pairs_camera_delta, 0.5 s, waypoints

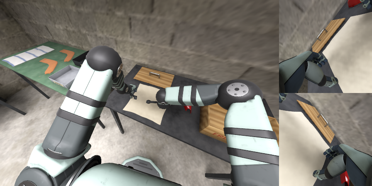R 159 74 672, 4 59 81, 41 -75 52, 54, tips 13 6 105, 18 72 105, 3 72 105, -10 73 102. L -47 7 729, 2 58 81, -41 75 -53, 54, tips 13 -6 105, 18 -72 105, 3 -72 105, -10 -73 102. Base. Camera 622, 0 -65 -76

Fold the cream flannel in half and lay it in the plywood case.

R: position x=+3 y=+30 z=+36 grip=+1 thumb thumb_x=+0 thumb_y=-1 thumb_z=+0 index index_x=+0 index_y=+0 index_z=+0 middle middle_x=+0 middle_y=+0 middle_z=+0 | L: position x=+2 y=+28 z=+35 rotation rx=-0.2 ry=+0.4 rz=-0.3 grip=+1 thumb thumb_x=+0 thumb_y=+1 thumb_z=+0 index index_x=+0 index_y=+0 index_z=+0 middle middle_x=+0 middle_y=+0 middle_z=+0 ring ring_x=+0 ring_y=+0 ring_z=+0 | base forward=+0 left=+0 turn_left=+0.0
